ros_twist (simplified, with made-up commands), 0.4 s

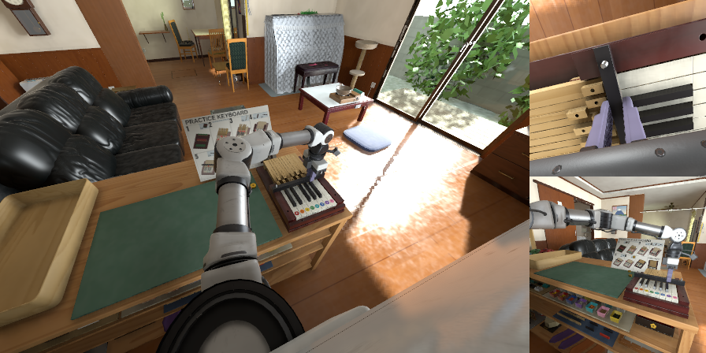R 684 -424 84, 0 0 -100, -100 0 0, 15. Base. Camera 245 -29 660, 65 -25 -72, -37 -93 0

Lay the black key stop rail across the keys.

twist: {linear: {x: 0.000, y: 0.000, z: -0.001}, angular: {x: 0.00, y: 0.00, z: 0.00}}
gripper: {position: 0.030}
cmd_vel: {linear: {x: 0.000, y: 0.000}, angular: {z: 0.000}}
